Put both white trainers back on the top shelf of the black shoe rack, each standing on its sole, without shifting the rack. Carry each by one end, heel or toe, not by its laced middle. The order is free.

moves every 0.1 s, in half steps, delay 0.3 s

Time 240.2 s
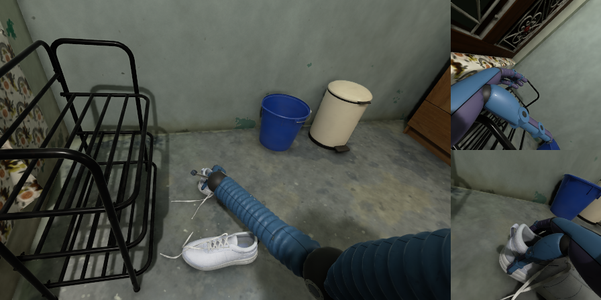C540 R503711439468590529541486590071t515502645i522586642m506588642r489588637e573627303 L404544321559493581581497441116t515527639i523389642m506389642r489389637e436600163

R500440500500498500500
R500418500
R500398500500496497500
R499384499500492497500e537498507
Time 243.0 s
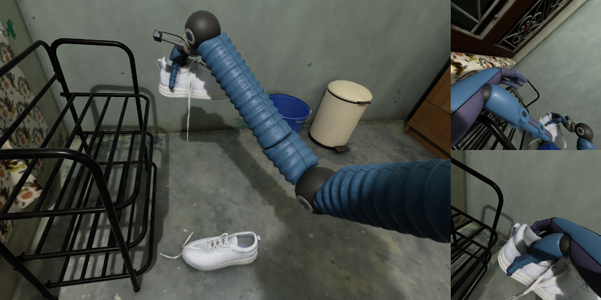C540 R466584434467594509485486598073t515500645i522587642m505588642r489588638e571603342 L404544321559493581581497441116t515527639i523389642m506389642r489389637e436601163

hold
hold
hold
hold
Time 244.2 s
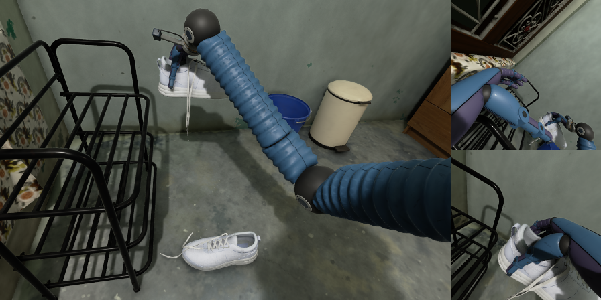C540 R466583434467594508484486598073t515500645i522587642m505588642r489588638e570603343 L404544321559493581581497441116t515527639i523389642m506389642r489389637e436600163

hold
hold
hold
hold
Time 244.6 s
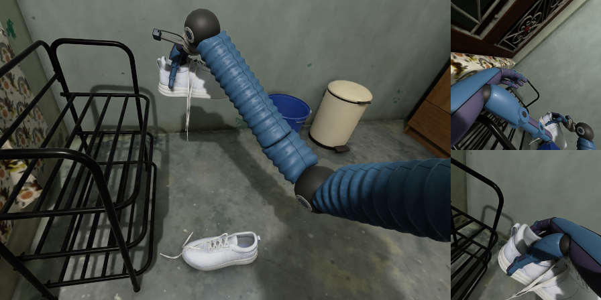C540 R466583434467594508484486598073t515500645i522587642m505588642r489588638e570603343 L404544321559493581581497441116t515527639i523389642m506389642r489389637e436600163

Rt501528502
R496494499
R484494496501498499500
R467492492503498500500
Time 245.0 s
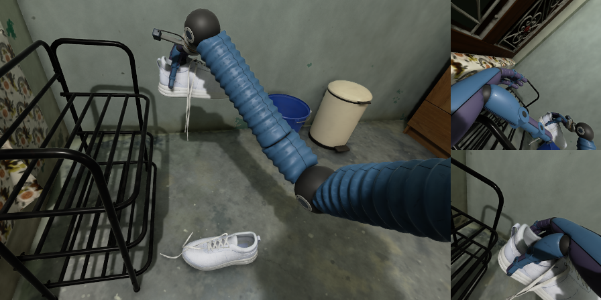C540 R466583434467594508484486598073t515500645i522587642m505588642r489588638e570603343 L404544321559493581581497441116t515527639i523389642m506389642r489389637e436600163

R448492488503498503500
R427492485504496504500
R413494483504496504500
R403494482504496504500
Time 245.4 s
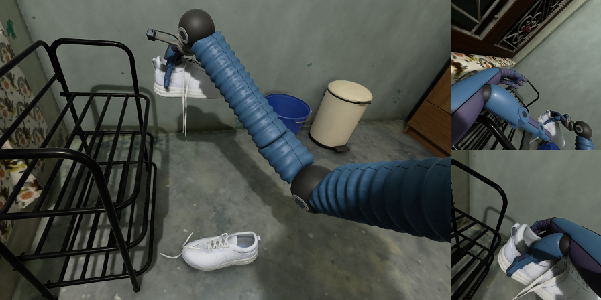C540 R459583433466594509483485597073t515499644i522587642m505588642r489588638e565602342 L404544321559493581581497441116t515527639i523389642m506389642r489389637e436600163

R400492482506496503500
R401492480504496501500
R401492480503498503500
R400494482503498503500
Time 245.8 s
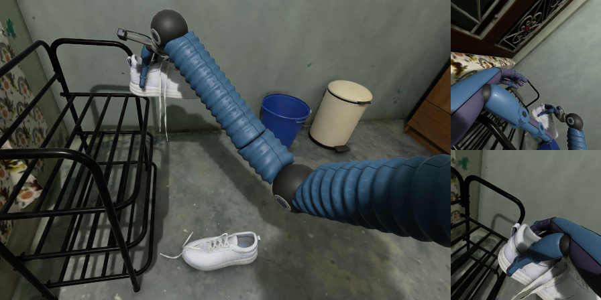C540 R441583430463592510481482597073t515499644i522587642m505588642r489588638e555601341 L404544321559493581581497441116t515527639i523389642m506389642r489389637e436600163

R400496482e427472491
R403498482e430470490
R407504483e431470486
R416516485e440474483
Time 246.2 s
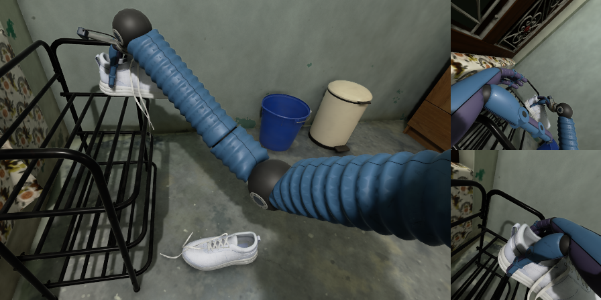C540 R419584427461591511480480596073t515499644i522587642m505588642r489588638e540597339 L404544321559493581581497441116t515527639i523389642m506389642r489389637e436600163

R433530487e454482482
R454542491e471494482
R476548494e488504484
R490542496e497508489
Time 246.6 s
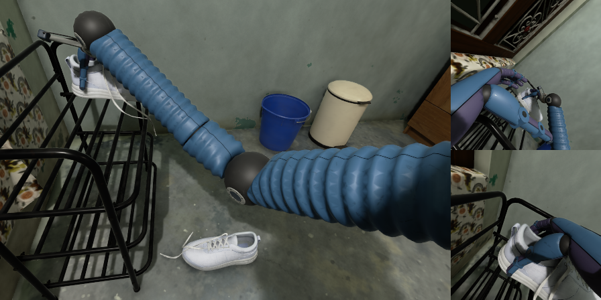C540 R400587424461591511480480596073t515499644i522587642m505588642r489588638e526591336 L404544321559493581581497441116t515527639i523389642m506389642r489389637e436601163

R497528497e501506493
R500514497e501502496
R501504499
R501500499
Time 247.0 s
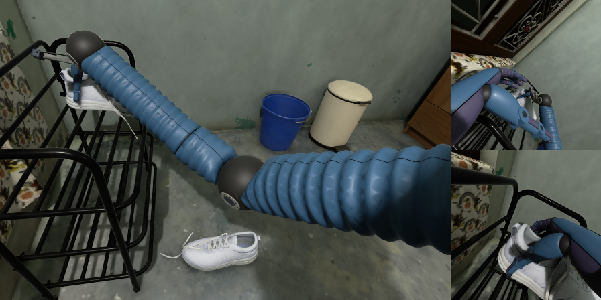C540 R395599423460591511480480596073t515499644i522587642m505588642r489588638e522592333 L404544321559493581581497441116t515527639i523389642m506389642r489389637e436601163

hold
hold
hold
hold
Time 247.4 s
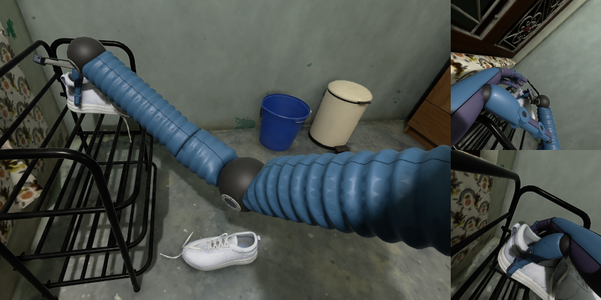C540 R395600423460591511480480596073t515499644i522587642m505588642r489588638e523592333 L404544321559493581581497441116t515527639i523389642m506389642r489389637e436601163

hold
hold
hold
hold
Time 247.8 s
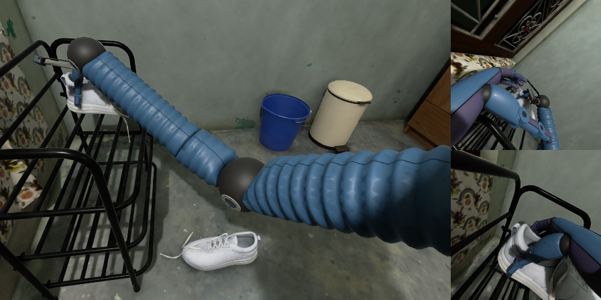C540 R395600423460591511480480596073t515499644i522587642m505588642r489588638e523592333 L404544321559493581581497441116t515527639i523389642m506389642r489389637e436601163

hold
hold
hold
hold
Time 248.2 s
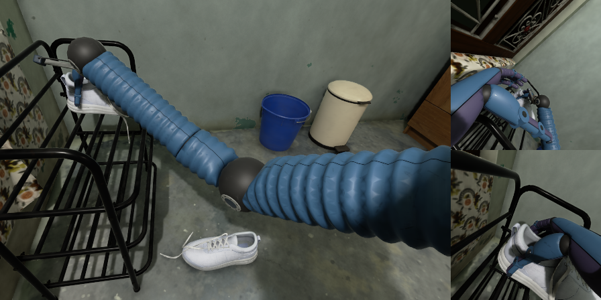C540 R395600423460591511480480596073t515499644i522587642m505588642r489588638e523592333 L404544321559493581581497441116t515527639i523389642m506389642r489389637e436601163

hold
hold
hold
Rt501528503i499476496r500494500
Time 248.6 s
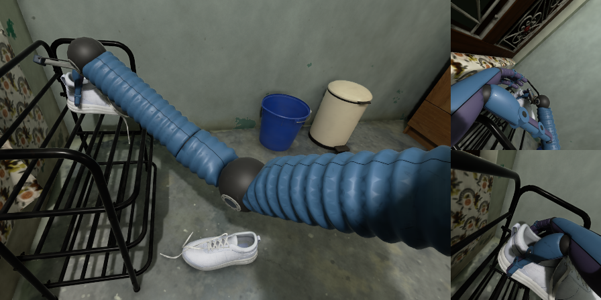C540 R395600423460591511480480596073t515499644i522587642m505588642r489588638e523592333 L404544321559493581581497441116t515527639i523389642m506389642r489389637e436601163

hold
hold
hold
hold
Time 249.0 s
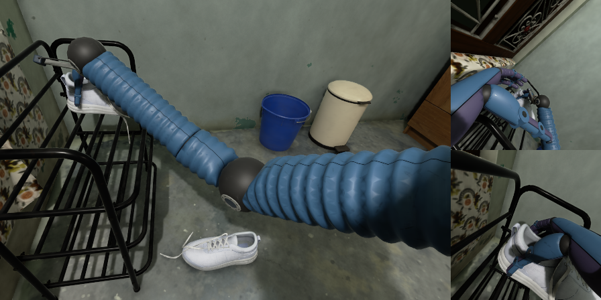C540 R395600423460591511480480596073t515499644i523586642m506588642r489588638e523592333 L404544321559493581581497441116t515527639i523389642m506389642r489389637e436601163

hold
R501494499501500501500t500517502i499484498m500491498r500496499
Rt500504501i500496500m500498500r500499500
Rt500499501i500501500m500501500r500501500
hold
Rt500503499i500501500m500500499r500501500
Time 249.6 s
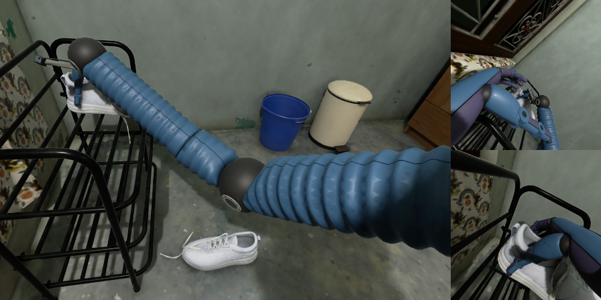C540 R395600423460591511480479596074t515499644i523587642m505588642r489588638e523592333 L404544321559493581581497441116t515527639i523389642m506389642r489389637e436601163

Rt500501498m500501500r500501500
Rt500496498i500503500m500503500r500503500
Rt500493499i500508499m500508499r500509499
Rt500484498i500513500m501512499r501514498
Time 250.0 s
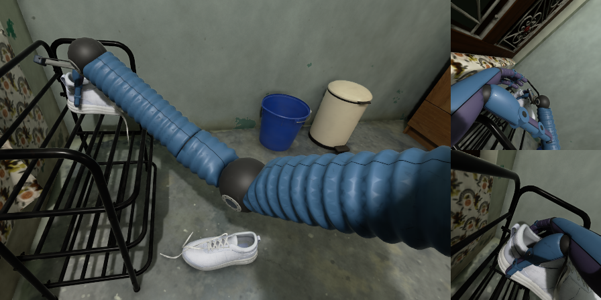C540 R395600423460591511480479596080t515496644i523590642m505592643r489591639e523592333 L404544321559493581581497441116t515527639i523389642m506389642r489389637e436601163

Rt500484497i500511500r501511499
Rt500490498i500504500m500503500r501504500
Rt500499500m500499500r500499500
hold
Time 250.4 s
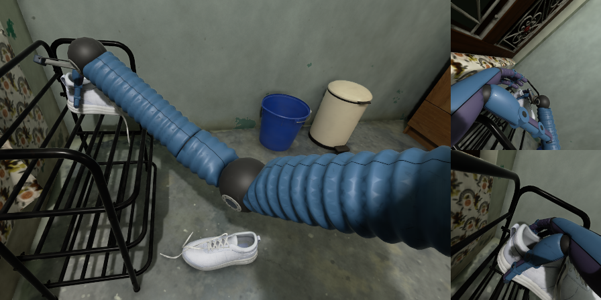C540 R395600423460591511480479596103t515484642i523602642m506603642r489603637e523592333 L404544321559493581581497441116t515527639i523389642m506389642r489389637e436601163

hold
hold
hold
hold
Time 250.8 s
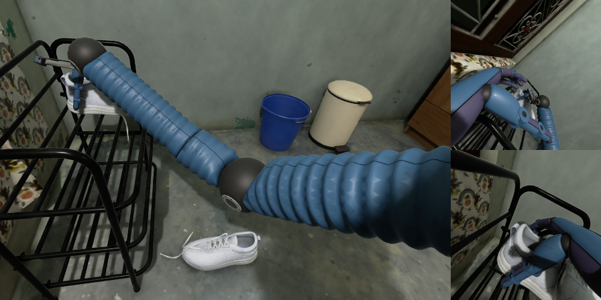C540 R395600423460591511480479596108t515480641i523603642m506603642r489604637e523592333 L404544321559493581581497441116t515527639i523389642m506389642r489389637e436601163

R501486499t500498499i500502500m500502500r500502500
R503472497
R506450497i500501500m500501500
R508432497
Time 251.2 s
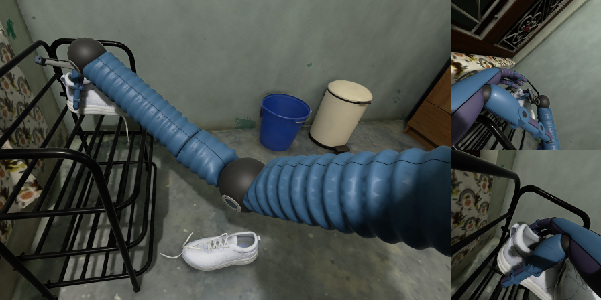C540 R395600423460591511480479596109t515480641i523604642m506604642r489604637e523592333 L404544321559493581581497441116t515527639i523389642m506389642r489389637e436601163

R517416496
R529408494
R548418489499500499500
R566438484
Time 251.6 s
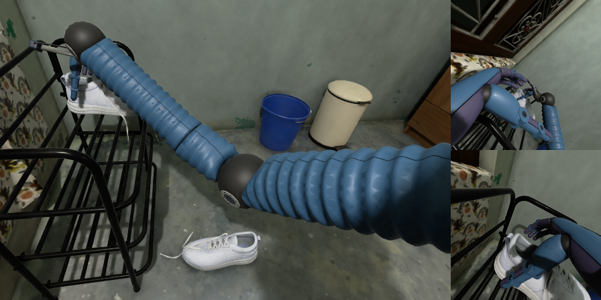C540 R397587422460591511480479596112t515478640i523605642m506605642r489606637e522590335 L404544321559493581581497441116t515527639i523389642m506389642r489389637e436601163

R584466476e554530506
R595488470497502500500e571544500
R603502467
R606510467497500500500
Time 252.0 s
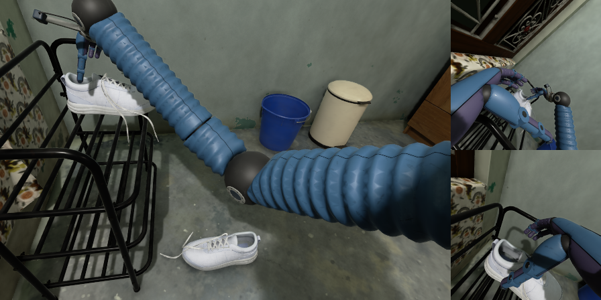C540 R410574419460591511480480596112t515478640i523605642m506605642r489606637e529593337 L404544321559493581581497441116t515527639i523389642m506389642r489389637e436600163

R605514465497500500500
R606514467497502500500
R605516466496502499500
R605518466e587538479
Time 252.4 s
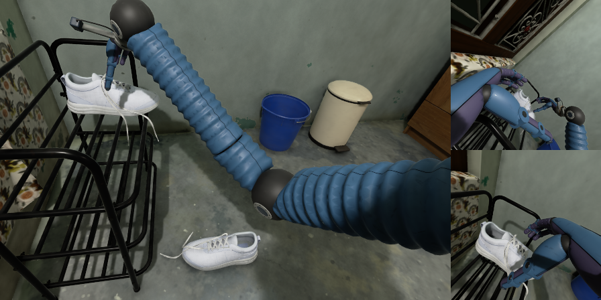C540 R430576413460591510481481596112t515478640i523605642m506605642r489606637e542601335 L404544321559493581581497441116t515527639i523389642m506389642r489389637e436601163

R605522466e592536476
R605526465497502500500e593536469
R603530464496502499500e589536462
R600534464e589534456
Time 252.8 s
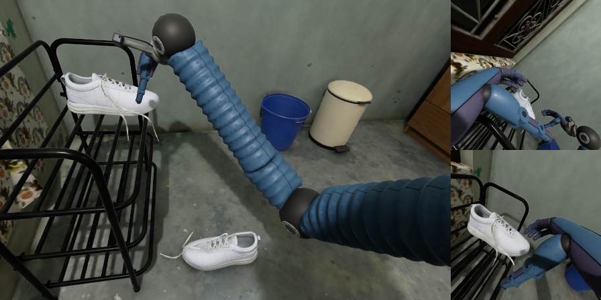C540 R455581405460591509482482597112t515478640i523605642m506605642r489606637e566612329 L404544321559493581581497441116t515527639i523389642m506389642r489389637e436600163

R597540464497500500500e591532451
R596546463497502500500e592528443
R593550463496502499500
R589552462
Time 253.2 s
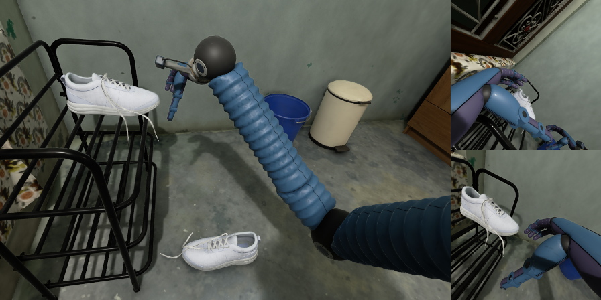C540 R476589398459591508483484597112t515478640i523605642m506605642r489606637e585620320 L404544321559493581581497441116t515527639i523389642m506389642r489389637e436600163

R585558464
R582562464497502500500
R579564464
R578568462
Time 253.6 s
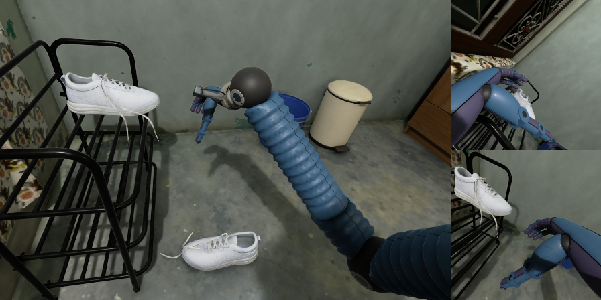C540 R493599391460591506484486598112t515478640i523605642m506605642r489606637e600624309 L404544321559493581581497441116t515527639i523389642m506389642r489389637e436600163

R573574464499500499500
R571576464497502500500e575496417
R566578463497502500500
R565578464
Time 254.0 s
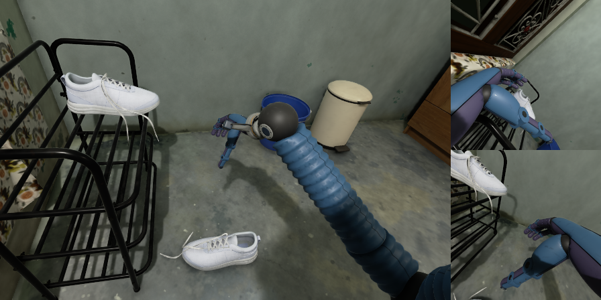C540 R510614383459591505485487598112t515478640i523605642m506605642r489606637e619626291 L404544321559493581581497441116t515527639i523389642m506389642r489389637e436600163

R565580464497500500500
R565580464
R565580464499502499500e571468440
R562582465e583456459
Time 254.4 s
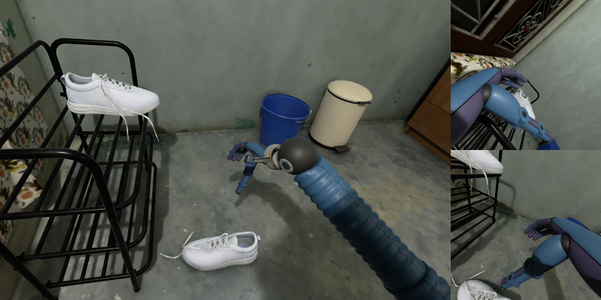C540 R524631376459591504485489598112t515478640i523605642m506605642r489606637e634625273 L404544321559493581581497441116t515527639i523389642m506389642r489389637e436601163

R564582466497502500500e567462456
R561584466e562462462
R552588469e557462479
R543590477e534476480
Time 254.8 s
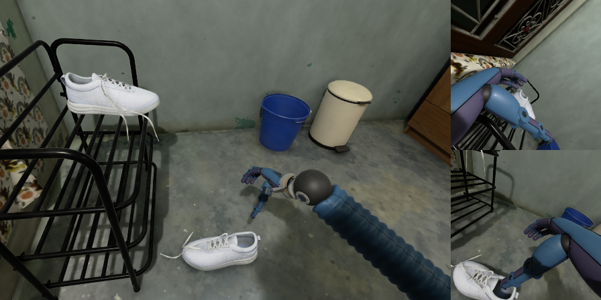C540 R540652367460591503487491599112t515478640i523605642m506605642r489606637e653616257 L404544321559493581581497441116t515527639i523389642m506389642r489389637e436600163

R530586484499502501500e506494478
R519576488
R510552495e497502503
R504532498e502500513
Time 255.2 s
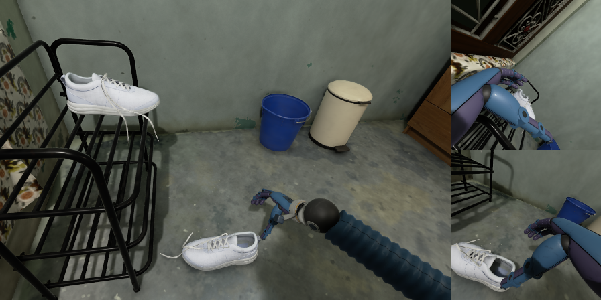C540 R549672362459591502487492599112t515478640i523605642m506605642r489606637e661611251 L404544321559493581581497441116t515527639i523389642m506389642r489389637e436600163

R500514500e499502510
Re494504503
hold
hold
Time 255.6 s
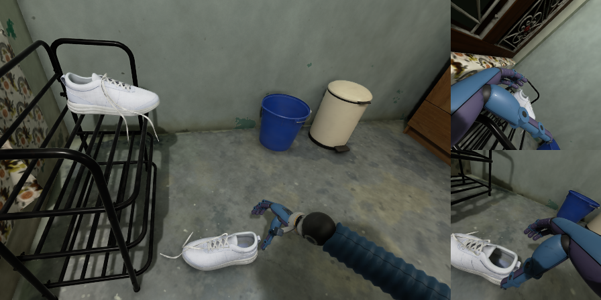C540 R551681361459591502488492599112t515478640i523605642m506605642r489606637e661611252 L404544321559493581581497441116t515527639i523389642m506389642r489389637e436601163

hold
R497504500
R493516499
R487536499
R483552498e478514515
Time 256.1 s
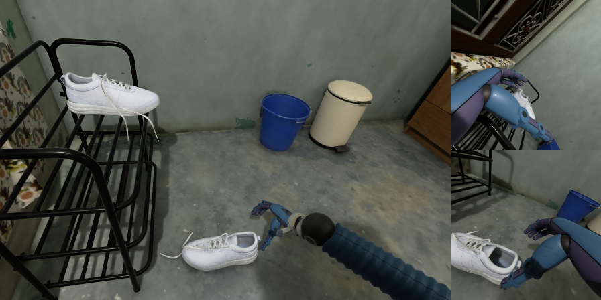C540 R550681361459591502488492599112t515478640i523605642m506605642r489606637e661611252 L404544321559493581581497441116t515527639i523389642m506389642r489389637e436601163

R480566498e483512528
R482574499500498500500t500504501i500498500m500498500r500498500e473518521
R487576499t500506501i500495500m500495500r500495500e464524507
R490566499i500495500m500495500r500495500e462524500
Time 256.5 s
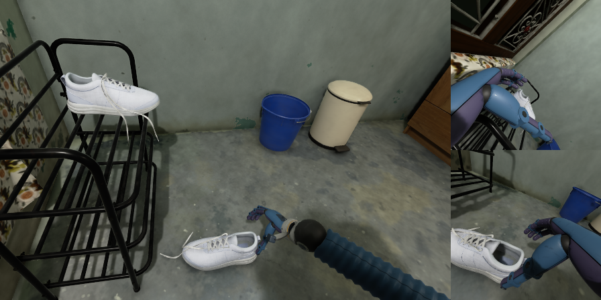C540 R547690361459591502488492599112t515478640i523605642m506605642r489606637e658613252 L404544321559493581581497441116t515527639i523389642m506389642r489389637e436601163

R496554499t500504501i500498500m500499500r500496500e469518501
R496540499t500513502i500493501m500496500e475514501
R497524500t500502500i500498500m500499500e482510502
R500514500t500506501i500495500m500497500e489506501
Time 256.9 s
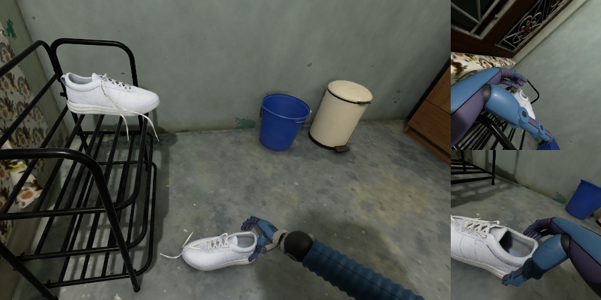C540 R545707361459591501487492599101t515484641i523600642m506600642r489601637e652617255 L404544321559493581581497441116t515527639i523389642m506389642r489389637e436601163

Rt500493498i500503499m500501500e493504502
hold
Rt500496499i500498500m500498500r500498500
Rt500501502i500494500m500495500r500495500
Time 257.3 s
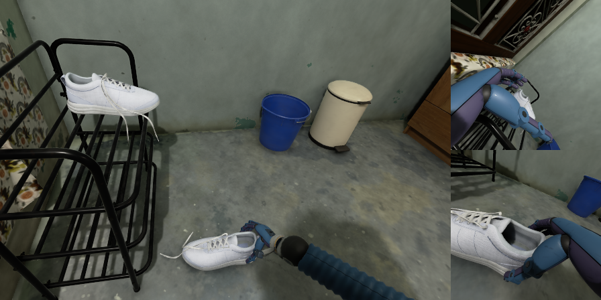C540 R544712361459591501487492599091t515491643i523595642m506598642r489600637e648619255 L404544321559493581581497441116t515527639i523389642m506389642r489389637e436600163

Rt500506501m500495500r500495500
Rt500505499i500495500m500495500r500495500
Rt500505498i500495500m500495500r500495500
Ri500495500m500495500r500495500
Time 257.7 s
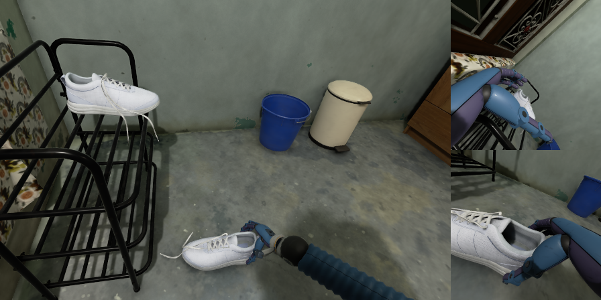C540 R544712361459591502487492599093t515486643i523593642m506595642r489596637e648619255 L404544321559493581581497441116t515527639i523389642m506389642r489389637e436600163

Ri500495500m500495500r500495500
Rt500503498i500495500m500495500r500495500
Rt500501501i500499500m500499500r500495500
Rt501516506i499490499m500495499r500496500
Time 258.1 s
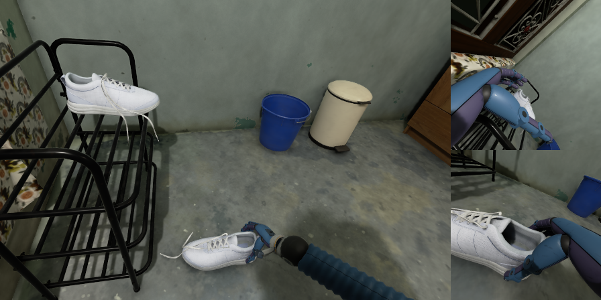C540 R544712361459591502487492599084t515489644i523587642m506589642r489590637e648619255 L404544321559493581581497441116t515527639i523389642m506389642r489389637e436600163

Rt501531507i498482498m500491498r500497500
Rt502542505i498476497m500487498
Ri498475497r500494499
Rt502534502i498474496m500486497r500493499
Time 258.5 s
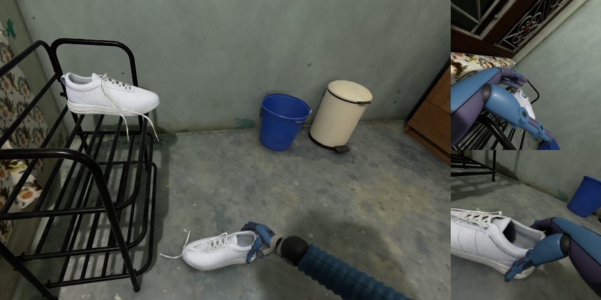C540 R544712361459591502487492599082t514492643i523588642m506588642r489584637e648619255 L404544321559493581581497441116t515527639i523389642m506389642r489389637e436600163

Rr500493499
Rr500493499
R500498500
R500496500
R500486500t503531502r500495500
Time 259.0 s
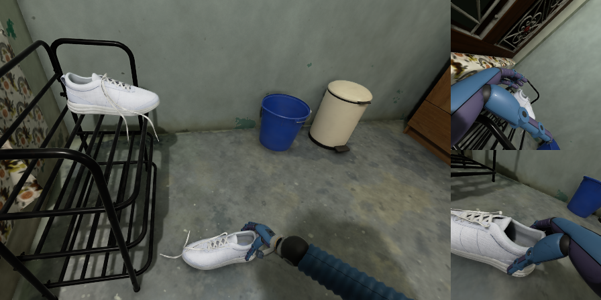C540 R544712361459591502487492599072t514500645i523587642m506586642r489583637e648619255 L404544321559493581581497441116t515527639i523389642m506389642r489389637e436600163

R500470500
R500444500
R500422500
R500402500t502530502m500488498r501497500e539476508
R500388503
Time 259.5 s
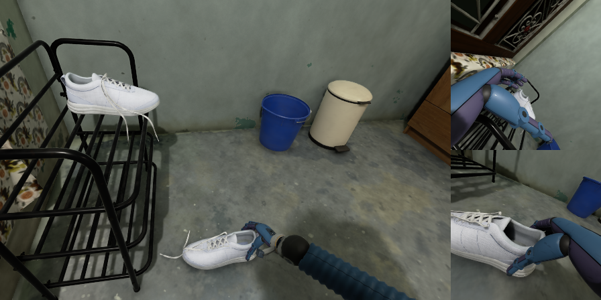C540 R544710361459591502487492599072t514500645i523587642m506586642r489583637e649619255 L404544321559493581581497441116t515527639i523389642m506389642r489389637e436600163

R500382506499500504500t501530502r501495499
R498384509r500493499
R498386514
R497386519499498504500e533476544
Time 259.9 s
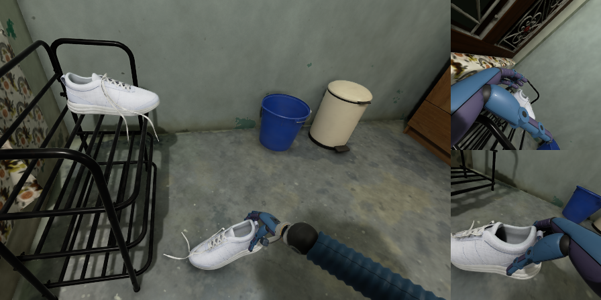C540 R544691361460592502487492599071t515500645i522586643m506586642r489583638e656614255 L404544321559493581581497441116t515527639i523389642m506389642r489389637e436600163

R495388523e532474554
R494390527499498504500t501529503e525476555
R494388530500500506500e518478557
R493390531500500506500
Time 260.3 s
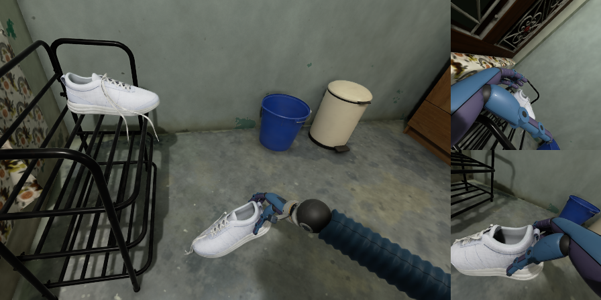C540 R544664365458591501486493599071t515499645i522586643m506585642r489583637e665608264 L404544321559493581581497441116t515527639i523389642m506389642r489389637e436601163

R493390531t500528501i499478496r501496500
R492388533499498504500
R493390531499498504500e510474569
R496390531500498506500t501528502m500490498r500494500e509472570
